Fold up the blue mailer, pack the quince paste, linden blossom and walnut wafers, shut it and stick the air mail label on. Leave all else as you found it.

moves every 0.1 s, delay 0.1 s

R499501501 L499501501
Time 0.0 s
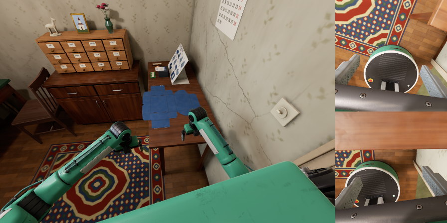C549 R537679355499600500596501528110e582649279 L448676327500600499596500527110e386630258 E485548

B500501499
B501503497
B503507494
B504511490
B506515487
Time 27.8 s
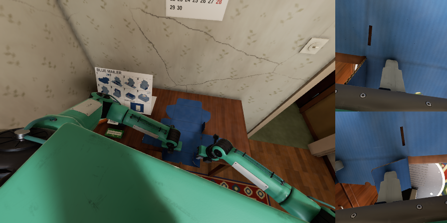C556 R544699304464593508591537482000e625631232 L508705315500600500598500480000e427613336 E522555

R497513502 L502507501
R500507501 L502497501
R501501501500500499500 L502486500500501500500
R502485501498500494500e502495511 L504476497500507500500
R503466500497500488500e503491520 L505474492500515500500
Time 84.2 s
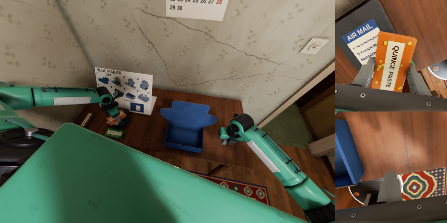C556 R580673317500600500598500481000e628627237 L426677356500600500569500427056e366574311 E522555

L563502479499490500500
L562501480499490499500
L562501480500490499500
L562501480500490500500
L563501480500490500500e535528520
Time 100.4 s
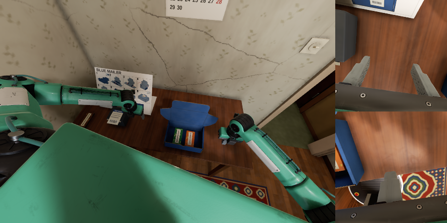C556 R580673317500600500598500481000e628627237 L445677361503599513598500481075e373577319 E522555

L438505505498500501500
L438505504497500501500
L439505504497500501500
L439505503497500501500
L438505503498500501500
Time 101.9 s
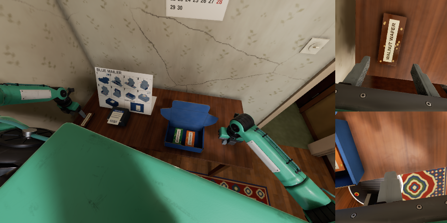C556 R581673317500600500598500481000e629627237 L351683365501600500598499480075e358562300 E522555

L503500500
hold
L503512504499500501497
L504534510e515525521
L506546512e521533527
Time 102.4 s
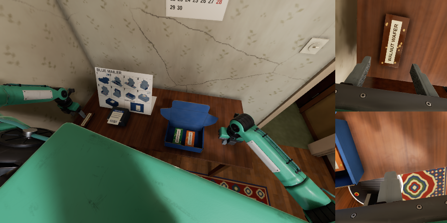C556 R580673317500600500598500481000e629627238 L352689367500600499598500480072e361567305 E522555

L505542511
L503534505
L502527501
L502518500
L501509500500500501500
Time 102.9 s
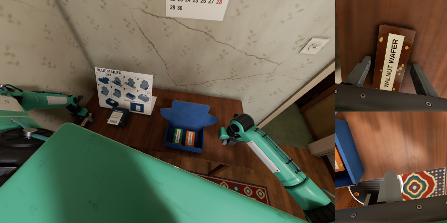C556 R580673317500600500598500481000e628627237 L353706370500600499598500480072e369580312 E522555

hold
hold
hold
L502503500500500501496
hold
L502503500500500501496
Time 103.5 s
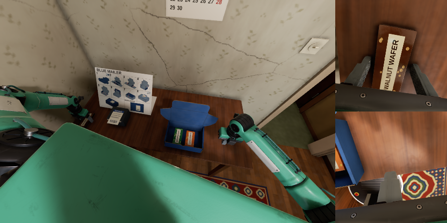C556 R580673317500600500598500481000e628627237 L353706370500600499598500480072e369581312 E522555

hold
hold
L501503500500500501496
hold
L501503500500500501496
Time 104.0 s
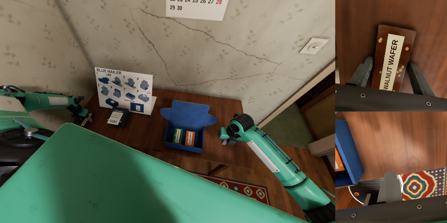C556 R580673317500600500598500481000e628627237 L353706370500600499598500480064e368581312 E522555

hold
L501503500500500501496
hold
L500503500500500501496
hold
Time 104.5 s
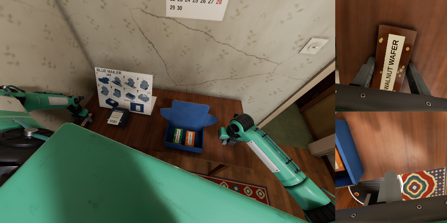C556 R580673317500600500598500481000e628627237 L353706370500600499598500480054e368581312 E522555

L500503500500500501496
hold
L500503500500500501496
L500503500500500501505
hold
L500492501
L500472501
L502453500
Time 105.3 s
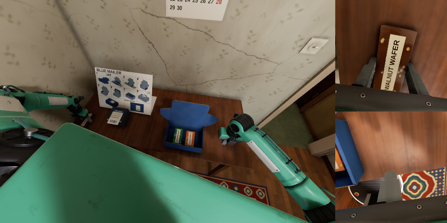C556 R580673317500600500598500481000e628627237 L353704370499600499598500480052e366576310 E522555

L504446499
L513452497
L529460495
L545474493
L557489490
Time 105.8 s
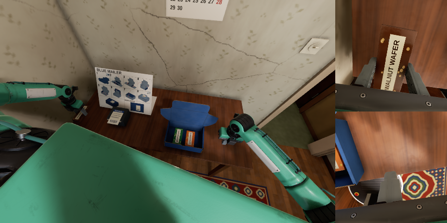C556 R581673317500600500598500481000e629627237 L361679368499600500598501480052e358561300 E522555

L563499488500499500500
L565501488
L565502488
L565502488
L565502488
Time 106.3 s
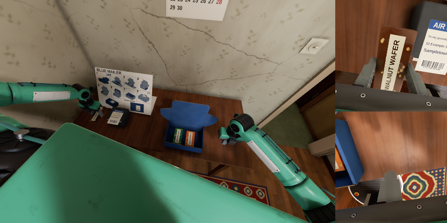C556 R580673317500600500598500481000e628627237 L394678362499600500598501481052e360563303 E522555

L565502488e511512517
L565502488e514513520
L565501489e516515521
L564501487e518518521
L564502487500500499500e522519523
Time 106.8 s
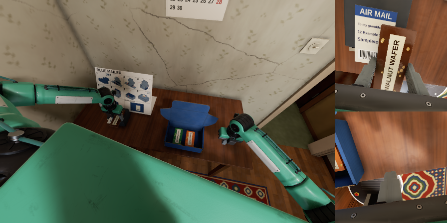C556 R580673317500600500598500481000e628627237 L428678356499600500598501481052e368572315 E522555

L564502488e524518524
L565502488
L565501488
L565501488
L564502488
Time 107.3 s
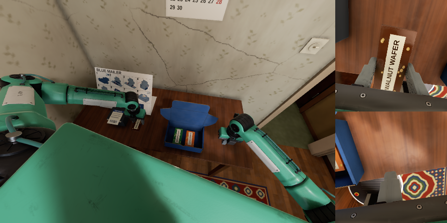C556 R580673317500600500598500481000e628627237 L462678349499600500598501481052e386585329 E522555

L564502488e543520523
L564502488e546519521
L564501488e548519518
L564502488e550519515
L564502488e552517512
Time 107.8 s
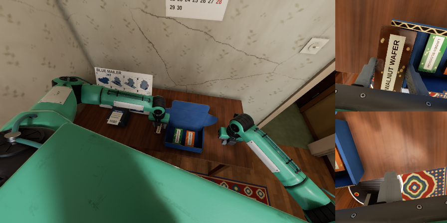C556 R580673317500600500598500481000e628627237 L496679343499600500598501481052e413596341 E522555

L557510489e548517506
L543524492e538518500
L526538495
L511546498
L502544500
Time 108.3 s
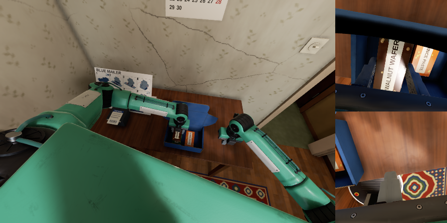C556 R579673317500600500598500481000e627627237 L518690338499600499598501481052e433607340 E522555

L499535500
L500522501
L501510501
L501504501500499500500
hold
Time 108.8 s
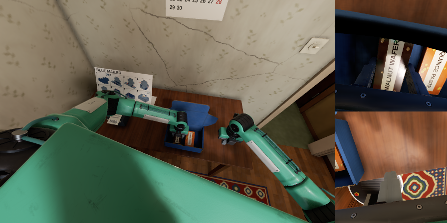C556 R580673317500600500598500481000e628627238 L519702338500600500598500481052e435612338 E522555

hold
L500504501500500500521
hold
hold
L501502500
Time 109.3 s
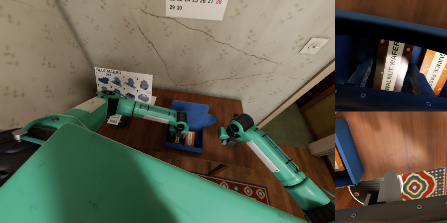C556 R580673317500600500598500481000e628627237 L518703338500600499598500481073e435612338 E522555

L501489500e496491505
L501467500e491482511
L500451501e486477513
L496447500e483476512
L482455499
